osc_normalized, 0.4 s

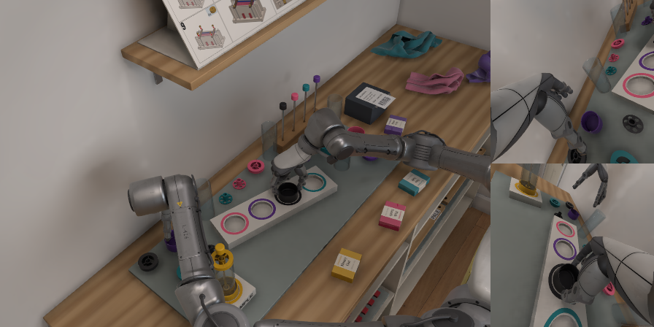R 654 -61 64, 0 0 -100, 64 77 0, 35, tips 13 14 134, 16 82 135, 7 48 68, -11 46 60. L 804 256 134, 0 0 -100, -77 64 -1, 104, tips 9 10 133, 25 -112 135, 7 -113 135, -11 -113 131. Base. Camera 92 701 1084, 50 -52 -69, -76 -64 -6

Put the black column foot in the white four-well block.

[0.001, 0.001, -0.039, 0.000, 0.000, 0.000, 0.62, 0.000, 0.000, 0.000, 0.000, 0.000, 0.000, 0.000, 0.000, 0.000, 0.000, 0.000, 0.000, 0.000, 0.000, 0.000, 0.000, 0.000, 0.000, -1.00, 0.000, 0.000, 0.000, 0.000, 0.000, 0.000, 0.000, 0.000, 0.000, 0.000, 0.000, 0.000, 0.000, 0.000, 0.000]
